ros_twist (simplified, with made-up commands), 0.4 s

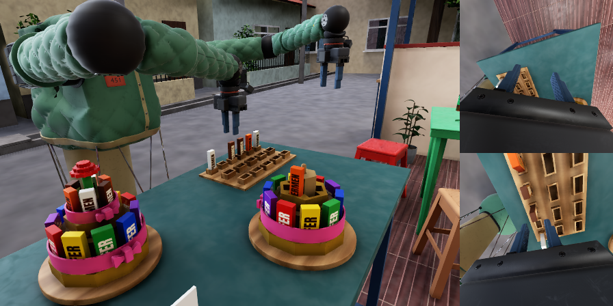R 503 150 133, 0 -1 -100, 99 -11 0, 32. L 748 425 267, 0 0 -100, 85 -53 0, 62. Base. Camera 1057 -616 391, -56 76 -34, 81 58 -4

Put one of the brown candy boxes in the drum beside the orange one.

right_twist: {linear: {x: -0.010, y: 0.007, z: -0.043}, angular: {x: -0.01, y: 0.00, z: 0.12}}
right_gripper: {position: 0.032}
left_twist: {linear: {x: 0.000, y: -0.001, z: 0.000}, angular: {x: 0.00, y: 0.00, z: 0.00}}
left_gripper: {position: 0.062}
cmd_vel: {linear: {x: 0.000, y: 0.000}, angular: {z: 0.000}}
